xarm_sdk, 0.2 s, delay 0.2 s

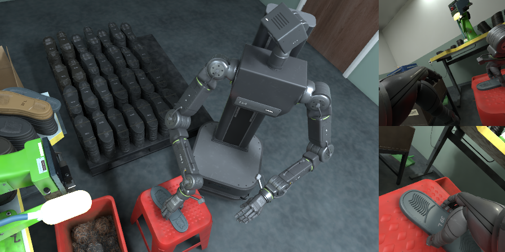R 546 -209 461, 5 5 -100, 80 -60 1, 67, tips 13 -1 104, 18 79 105, 4 79 105, -10 79 102, -23 77 91. L 492 61 582, 40 -53 -75, -78 24 -58, 81, tips 13 10 103, 18 -88 105, 3 -90 105, -10 -90 102, -23 -88 86. Camera 967 -193 1706, -59 -5 -80, -27 95 14
right.set_servo_cartesian([546.3, -209.2, 461.4, 179.3, -4.0, 52.9])
right.set_gripper_position(711)
right.move_thumb(13.0, -1.1, 104.0)
right.move_index(17.6, 79.3, 105.1)
right.move_middle(3.6, 78.5, 105.1)
right.move_ring(-10.2, 79.5, 102.1)
right.move_little(-23.2, 77.1, 90.6)
left.set_servo_cartesian([492.2, 60.8, 581.6, -142.1, -18.3, -121.1])
left.set_gripper_position(850)
left.move_thumb(12.7, 10.2, 103.1)
left.move_index(18.1, -88.3, 104.5)
left.move_middle(3.2, -89.6, 105.5)
left.move_ring(-10.2, -90.0, 102.3)
left.move_little(-23.4, -87.7, 85.8)

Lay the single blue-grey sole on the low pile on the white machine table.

right.set_servo_cartesian([546.0, -209.0, 460.3, 179.6, -4.1, 52.8])
right.set_gripper_position(508)
right.move_thumb(14.5, 30.3, 101.6)
right.move_index(17.3, 63.0, 105.7)
right.move_middle(3.6, 70.1, 104.9)
right.move_ring(-10.2, 75.7, 102.0)
right.move_little(-23.0, 74.2, 91.2)
left.set_servo_cartesian([492.4, 60.8, 581.4, -142.1, -18.3, -121.1])
left.move_thumb(12.7, 10.3, 103.0)
left.move_index(18.1, -89.5, 104.4)
left.move_ring(-11.0, -90.3, 101.9)
left.move_little(-23.8, -87.5, 86.6)
